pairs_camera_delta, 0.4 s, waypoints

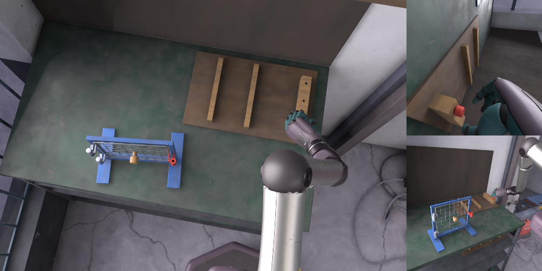R 304 -54 1424, 31 -60 74, -93 -36 9, 26, tips 15 18 124, 15 75 126, 6 43 74, -10 40 66, -21 39 59. Base. Camera 2282, 0 -25 -97

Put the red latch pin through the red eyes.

position x=+3 y=+0 z=+22 grip=-10 thumb thumb_x=+0 thumb_y=+7 thumb_z=+0 index index_x=+0 index_y=-9 index_z=+0 middle middle_x=+0 middle_y=+0 middle_z=+0 ring ring_x=+0 ring_y=+0 ring_z=-1 little little_x=-1 little_y=+0 little_z=+0 | base forward=+0 left=+0 turn_left=+0.0
